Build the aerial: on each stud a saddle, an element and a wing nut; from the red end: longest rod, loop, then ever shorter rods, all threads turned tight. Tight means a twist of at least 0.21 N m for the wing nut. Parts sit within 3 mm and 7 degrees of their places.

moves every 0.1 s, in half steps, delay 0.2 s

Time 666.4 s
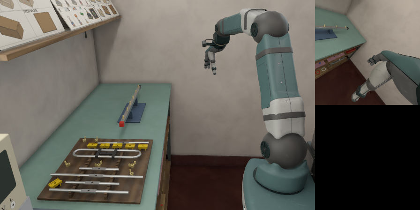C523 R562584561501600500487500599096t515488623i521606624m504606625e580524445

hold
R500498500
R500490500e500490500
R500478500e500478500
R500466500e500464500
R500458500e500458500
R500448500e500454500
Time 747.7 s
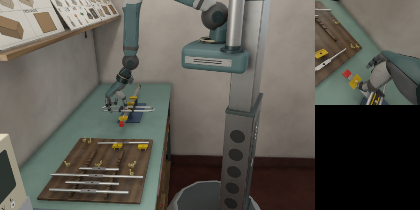C523 R449623525510599493401510502033t515513624i515580626m507543574e485481533

R517538391469510515500
R514556417474508511500
R509560450483504507500
R504550478
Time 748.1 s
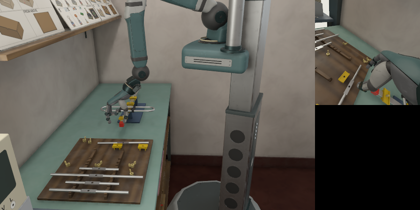C523 R452628505499597474400501508033t515513624i515580626m507543574e483492519

R503530495
hold
hold
R500500500
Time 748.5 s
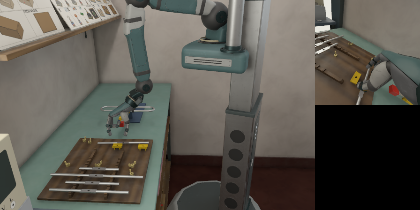C523 R452637500496595469400499509033t515513624i515580626m507543574e481500516

hold
hold
hold
R499500498
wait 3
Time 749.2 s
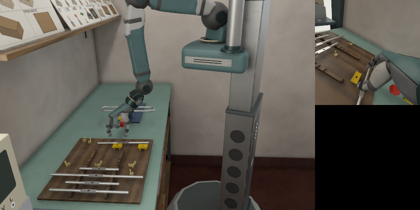C523 R452637500496595469400499509033t515513624i515580626m507543574e481500516

R499508496
R499518488498500501500
R499530482498500499500
R498536480498500499500
R498536484
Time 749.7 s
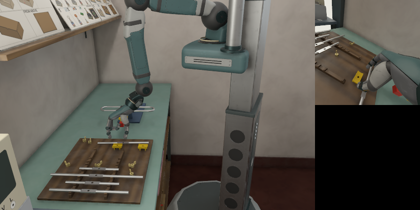C523 R452640498496595468400499509033t515513624i515580626m507543574e481503515

R498532492498500501500
R499522498
R502514499
R500506500
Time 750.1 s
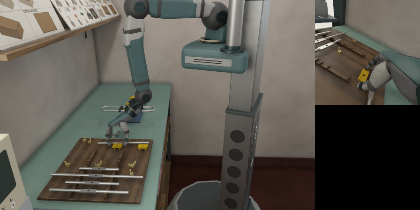C523 R451647495497594467400500509033t515513624i515580626m507543574e480510513

hold
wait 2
Rt500506500i500495500
hold
Ri500495500
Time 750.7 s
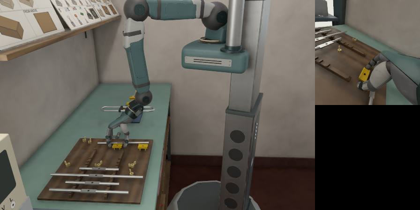C523 R452647495497594467400500509033t515513624i515580626m507543574e480511513

Rt500504500i500494500
Rt500504500i500493500
Rt500504500i500493500
Rt500502500i500496499
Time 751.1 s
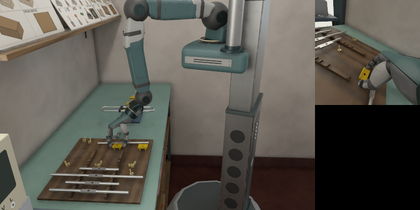C523 R452647495497594467400500509024t515519624i515573626m507543574e480511513

Rt500506499i501493498m500500498
Rt500508499i501492498m500500497
Rm500500497
R500494500t501510498i501491498m500500497
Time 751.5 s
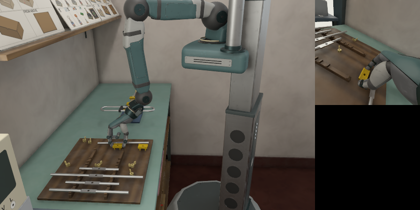C523 R452647495497594467400500509022t515519625i515570625m507543573e480511513

R500484500m500500497
R500464500t501509498m500500497
R500440500
R497422518500504500500m500500497
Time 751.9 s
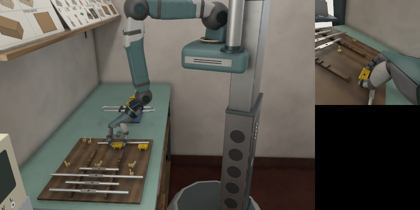C523 R451644495497594467400500509022t515520624i515570625m507543568e480508513

R491418548500512500500
R484434582500520500500m500500497
R476462607500526500500
R472484622500532500500
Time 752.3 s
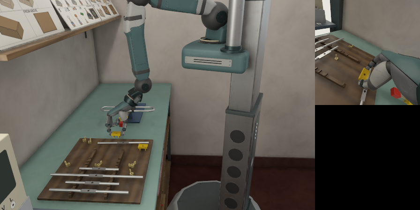C523 R450629504494594467401499517022t515520624i515570625m507543565e482492520

R472492628500532500500m500501499
R472496630500532500500
R471496633502532499500
R473496634502532499500
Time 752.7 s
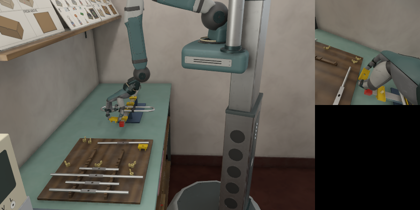C523 R444626529487594469408500538022t515520624i515570625m507544564e481490538

R476496636502532499500
R486496635500530500500
R497496636502530499500
R511496636502530499500
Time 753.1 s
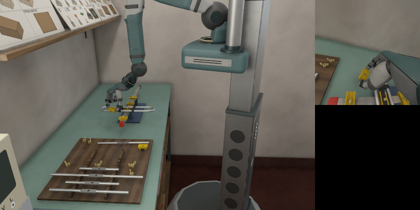C523 R440625552481594472417500555022t515520624i515570625m507544563e482489555

R525496634500530500500
R539496630501532502500
R549494630501532502500
R554496626502530499500
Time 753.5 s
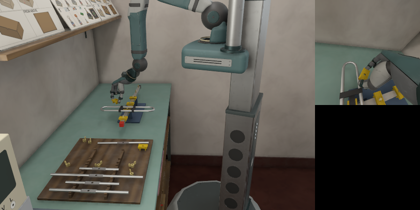C523 R442625578476594476430500572022t515520624i515570625m507544563e488489571

R554496624502530499500
R554496624502530499500
R554498624502530499500
R550502611502526499500
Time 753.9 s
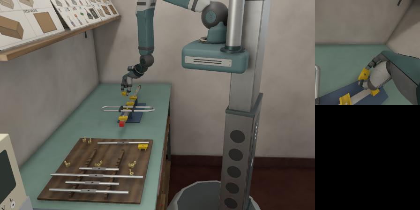C523 R453624603471594482448500585022t515520624i515570625m507544563e496488586

R543506592500520500500
R531508564500514500500
R518512534
R508510514502502499500
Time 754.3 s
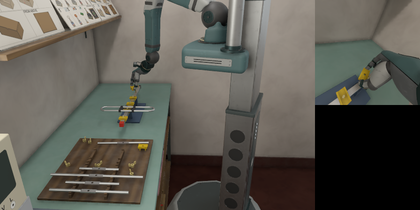C523 R462625625468594487463500593022t515520624i515570625m507544563e503489595

hold
hold
R501500502
hold
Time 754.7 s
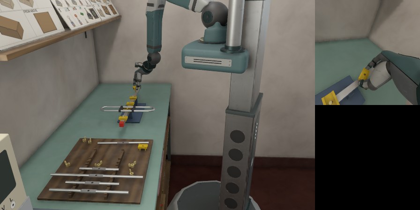C523 R463626627468594488464499593022t515520624i515570625m507544563e504491597

R500504500498502499500
R501508502496502499500
R501512502496502499500
R501518502498502499500
R500520500
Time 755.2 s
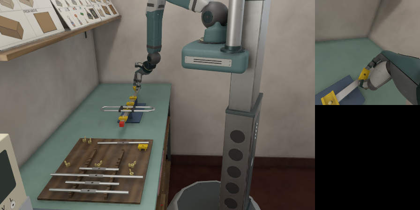C523 R463627627469594487465501594022t515520624i515570625m507544563e504492597

R500518500
R498512501505492495500
R496506499511478487500
R495500497517466479500
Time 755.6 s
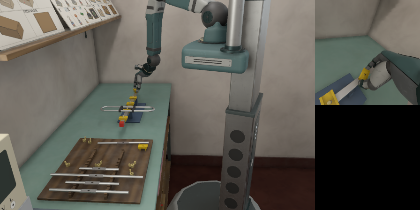C523 R463631627469594486465502594022t515520624i515570625m507544563e503495598

R495498497518458474500
R495498497520456474500
R493498498520456476500
R495498495521456478500
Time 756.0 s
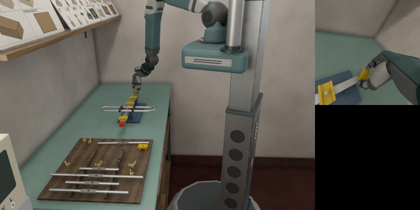C523 R463631627487599492443500582022t515520624i515570625m507544563e502494596

R494500493523454477500
R496500493526454480500
R496502495526456482500
R498502492529456486500
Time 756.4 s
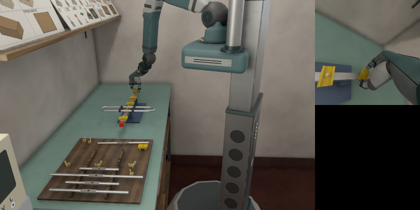C523 R462631627504600506420500560022t515520624i515570625m507544563e501493595

R500502492532456487500
R500502492532458489500
R500502494535460490500
R502504493535464492500
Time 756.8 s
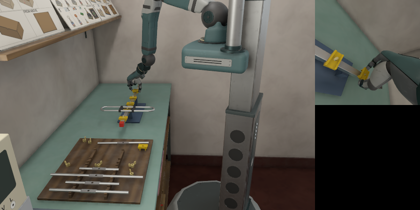C523 R462631626509595530405499532022t516520624i515570625m507544563e499494593

R502504493532468495500
R501506496524478497500
R501510498
R502514499
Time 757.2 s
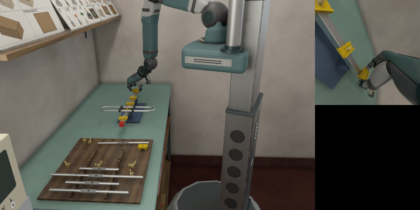C523 R462631626504585553400500508022t516520624i515570625m507544563e497497592

R500514500500500500500
R500510500
hold
hold
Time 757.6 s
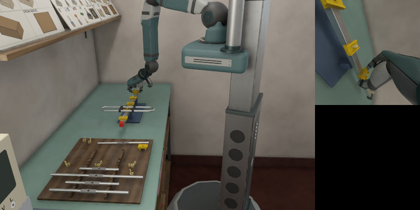C523 R462634626503583555400500506022t515520624i515570625m507544563e496500593

R500500500
hold
R500496500
R500488500
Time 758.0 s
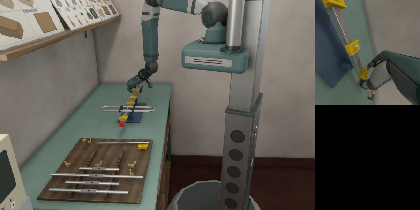C523 R462634626503583555400500506022t515520624i515570625m507544563e496500593

R500484500
R500480500
R500480500
R500480500
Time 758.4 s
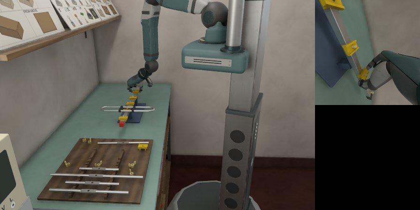C523 R462631626503583555400500506022t515520624i515570625m507544563e497497592

R501482502
R501482502
R500486500
R500492500
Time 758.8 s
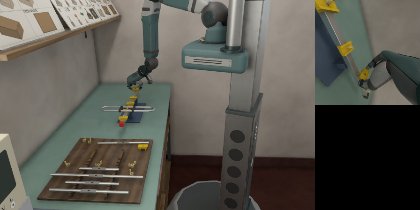C523 R462628626503583555400500506022t516520624i515570625m507544563e498494592

hold
hold
R500500500
R499496498
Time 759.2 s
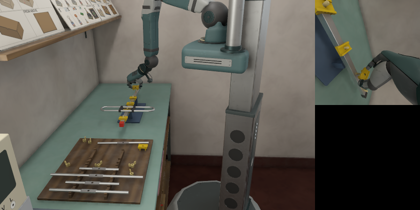C523 R462626626503583555400500506022t516520624i515570625m507544563e498493591

R499490496
R498486480496500501500
R498486455491502505500
R495488424486502508500
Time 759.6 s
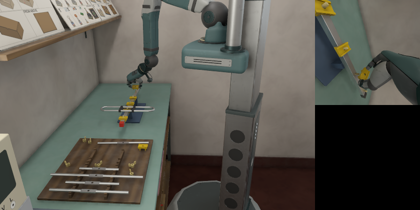C523 R462624623502584553400499506022t516520624i515570625m507544563e498491590

R494490398480502512500
R494494381476502511500
R491496374472502512500
R491500372472500510500
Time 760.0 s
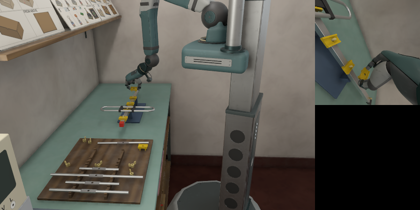C523 R460623602496591541401492508022t516520624i515570625m507544563e494488582

R490500370472500510500
R490500370471498508500
R490500368473496506500
R490500368472496504500
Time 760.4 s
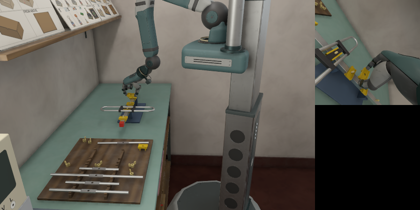C523 R458623575490597522401488510022t516520624i515570625m507544563e487487568

R490502368472496504500
R488502368471496502500
R490502368471496500500
R490502368472496497500
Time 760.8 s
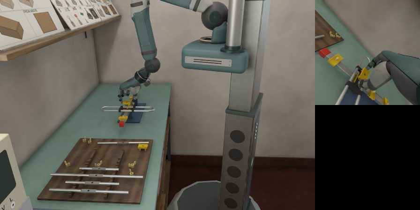C523 R456623552488599505401487510022t516520624i515570625m507544563e483487551

R490502368472496497500
R490506368472496496500
R490508368473496493500
R490516368475498492500
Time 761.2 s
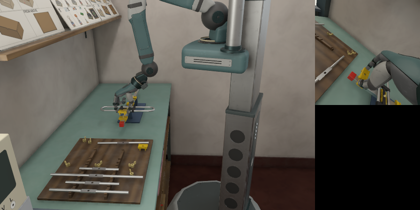C523 R454624522491598483401492509022t516520624i515570625m507544563e482487533

R488526370475498492500
R492550392479500491500
R496578428486500494500
R498590463
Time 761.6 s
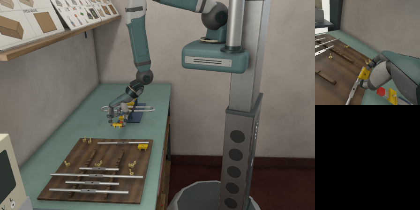C523 R452630500496595470400498509022t516520624i515570625m507544563e483493517

R501582487
R501556498
R502530501
R501512502
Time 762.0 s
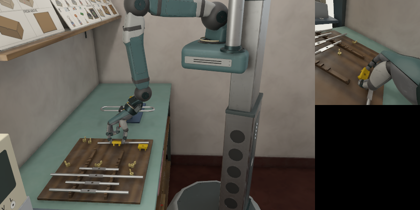C523 R451646495497594467400500509022t516520624i515570625m507544563e480509513

hold
hold
hold
Rt499504500i500496500
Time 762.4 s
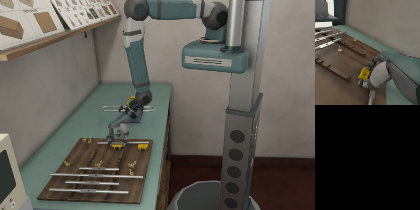C523 R452647495497594467400500509022t516520624i515570625m507544563e480511513

Rt499500500i500499500
Rt500498500i500502500
Rt500496500i500504500
Rt500492500i500510500m500499503
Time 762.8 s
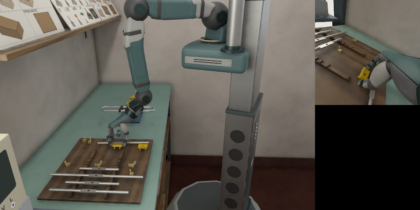C523 R452647495497594467400500509025t515518624i515571626m507544563e480511513

Rt500494500i500509500m500500506
Rt500497500m500499507
Ri500502500m500500506
R500494500m500500505
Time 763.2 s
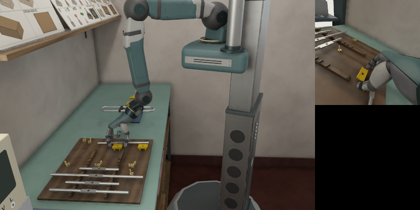C523 R452647495497594467400500509035t515512624i515581626m507543570e480511513

R500482500
R513472501502498499500
R535466498504492499500
R562466497506486500500
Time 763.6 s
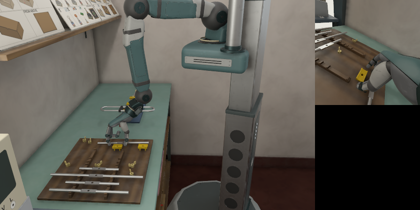C523 R453643495497594467400500508035t515512624i515581626m507543574e480507513

R582466498511480501500
R593468499511476501500
R589474498511476501500
R572486496508480500500
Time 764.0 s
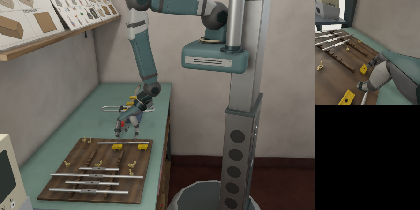C523 R467637495500596473400499496035t515512624i515581626m507543574e483501509

R549502497506486498500
R528508496502492499500
R512506497
hold
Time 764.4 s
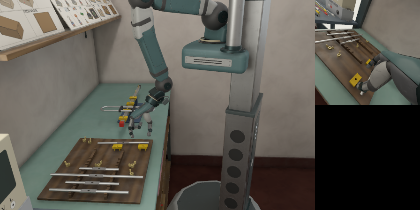C523 R478636495502597478401499485035t515512624i515581626m507543574e485501505

hold
hold
R501510496
R502520493
R503532489498500499500
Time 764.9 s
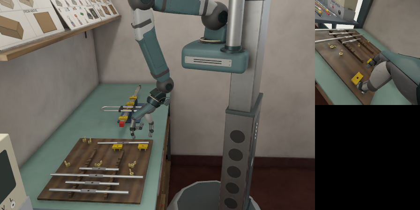C523 R479638494503597477401499485035t515512624i515581626m507543574e485502505

R503538489
R502538491498500499500
R501532496
R502522499
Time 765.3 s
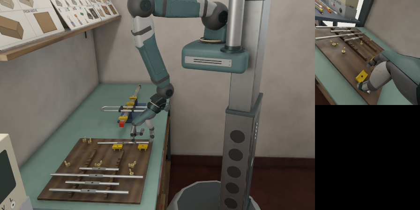C523 R479644493503597476401500485035t515512624i515581626m507543574e484509503

R500512500
hold
R500502500
hold
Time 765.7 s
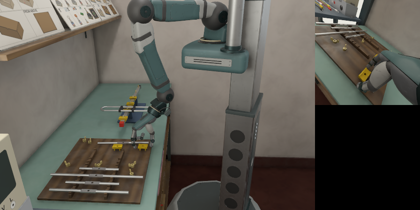C523 R480647492504597476401500485035t515512624i515581626m507543574e484512502

hold
Rt500505500i500495500
hold
Rt500505500i500495500
Rt500504500i500494500
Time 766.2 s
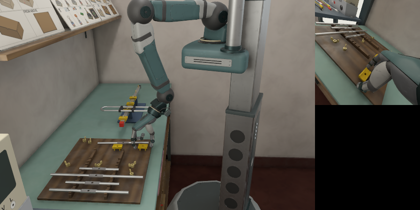C523 R480648492504597476401500485032t515514624i515579626m507543574e484513502

Rt500504500i500494500
Rt500504500i500494500
Rt500501500i500498500
Rt500504499i501495499m500500499
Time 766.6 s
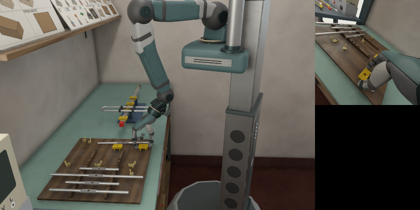C523 R480648492504597476401500485025t515518624i515573626m507543574e484513502

R500498500t500508499i501492498m500500497
R500488500
R501474502t500509499i500492499m500500497
R501448502t501509499m500500497
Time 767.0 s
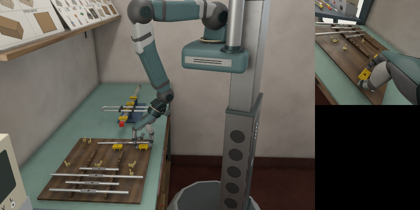C523 R480647492504597476401500485023t515519624i516571625m507544572e484512502

R500426508500502500500m500500497
R495422541500512500500m500500497
R488432582500526500500
R483454617500536500500m500500497
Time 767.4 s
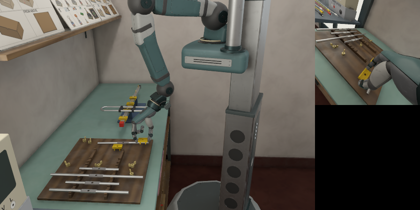C523 R479634495502597476401499488023t515520624i515571626m507544568e485498506

R482472634500542500500
R484486642500546500500m500500497
R482492644500548500500
R481496647500548500500
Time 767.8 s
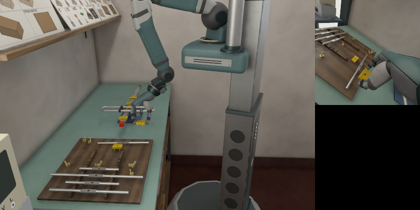C523 R476627517497597476401500512023t515520624i515571626m507544565e481492528

R482496649502548499500m500501499
R484496648502546499500
R484496648502544499500
R484498648502542499500
